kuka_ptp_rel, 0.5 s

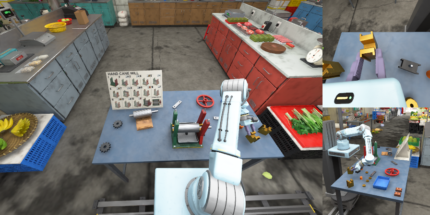R joints 18 69 -27 81 -46 88 -67, 394 -376 89, -83 -24 -50, -27 96 0, 29. Torso joints 594. Base. Head 0 49. Camera 18 184 778, 65 0 -76, 0 -100 0

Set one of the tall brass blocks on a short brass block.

PTP_REL {A1 -2.94, A2 -10.35, A3 -3.43, A4 3.80, A5 -4.02, A6 7.93, A7 -7.14}
GRIP(19.1)
